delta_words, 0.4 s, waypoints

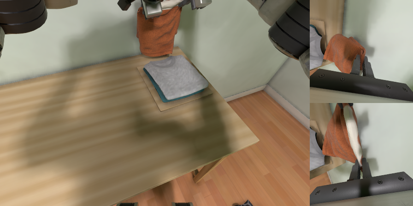R 101 213 655, -42 62 66, -25 -78 57, 8. L -36 215 596, -19 61 76, -24 -79 57, 9. Base. Head 0 52. Camera 1263, 0 79 62, 100 0 0

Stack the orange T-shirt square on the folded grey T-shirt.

R right 55 down 61 near 127 tipnear 13 tipright 6 close 2 L right 54 down 60 near 127 tipnear 13 tipright 6 close 4 B500500500
